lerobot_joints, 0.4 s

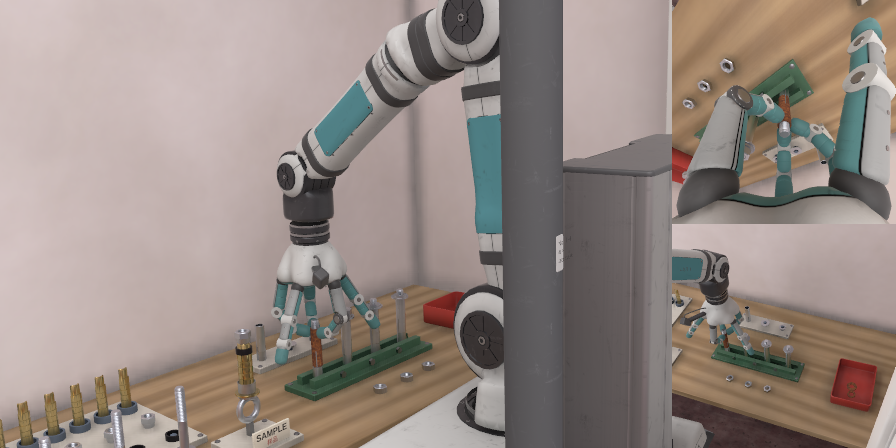R joints 9 -1 127 0 54 -5, 439 -59 904, 0 0 -100, 100 -7 0, 11, tips 0 -14 132, 99 -32 140, 8 11 133, -8 11 132, -96 -31 142. Torso joints 538. Camera -417 850 1337, 65 -73 -20, -76 -65 -5
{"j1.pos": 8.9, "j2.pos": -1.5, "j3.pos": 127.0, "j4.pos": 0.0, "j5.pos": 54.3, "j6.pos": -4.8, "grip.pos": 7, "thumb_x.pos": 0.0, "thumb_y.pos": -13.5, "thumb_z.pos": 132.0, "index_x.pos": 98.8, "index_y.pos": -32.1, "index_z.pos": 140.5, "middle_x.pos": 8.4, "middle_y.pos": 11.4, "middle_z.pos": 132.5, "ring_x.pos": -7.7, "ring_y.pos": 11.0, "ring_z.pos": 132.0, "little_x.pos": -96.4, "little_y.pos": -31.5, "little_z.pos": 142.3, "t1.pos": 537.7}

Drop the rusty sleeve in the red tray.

{"j1.pos": 8.9, "j2.pos": -3.1, "j3.pos": 125.8, "j4.pos": 0.0, "j5.pos": 57.0, "j6.pos": -4.8, "grip.pos": 0, "thumb_x.pos": 0.0, "thumb_y.pos": -9.3, "thumb_z.pos": 128.9, "index_x.pos": 93.6, "index_y.pos": -30.8, "index_z.pos": 142.8, "middle_x.pos": 5.5, "middle_y.pos": 7.8, "middle_z.pos": 129.3, "ring_x.pos": -5.2, "ring_y.pos": 7.3, "ring_z.pos": 129.4, "little_x.pos": -99.4, "little_y.pos": -32.1, "little_z.pos": 140.0, "t1.pos": 537.8}
